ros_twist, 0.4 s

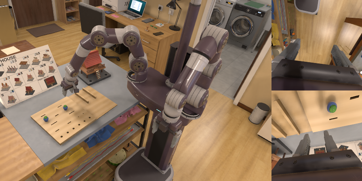R 336 -521 105, 2 -33 -95, 100 3 1, 43. L 302 203 298, 1 0 -100, 0 100 0, 94. Base. Camera 867 450 1013, -62 -48 -63, -68 73 11

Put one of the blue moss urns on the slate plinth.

right_twist: {linear: {x: 0.224, y: 0.064, z: -0.013}, angular: {x: -0.23, y: 0.02, z: 0.04}}
right_gripper: {position: 0.043}
left_twist: {linear: {x: 0.001, y: 0.000, z: 0.000}, angular: {x: 0.00, y: 0.00, z: 0.00}}
left_gripper: {position: 0.094}
cmd_vel: {linear: {x: 0.000, y: 0.000}, angular: {z: 0.000}}
